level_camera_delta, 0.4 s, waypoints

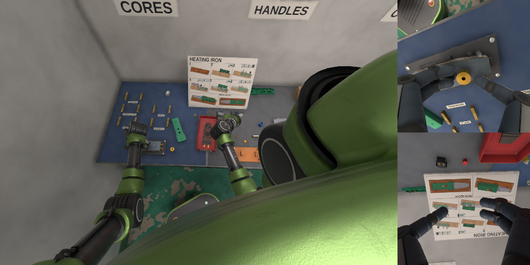R 166 794 531, 0 57 82, -100 3 -2, 53, tips 0 -36 133, 12 35 134, -12 35 134. L -329 898 375, 4 100 -2, -90 4 44, 32, tips 0 25 129, 12 -23 131, -12 -24 131. Base. Head -28 63. Camera 945, 0 89 45, 100 0 0

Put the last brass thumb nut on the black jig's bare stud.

R500500500500500500501t500499500i500499500m500500499 L503488500506494500499t500500500i500499500m500499500 B500500500
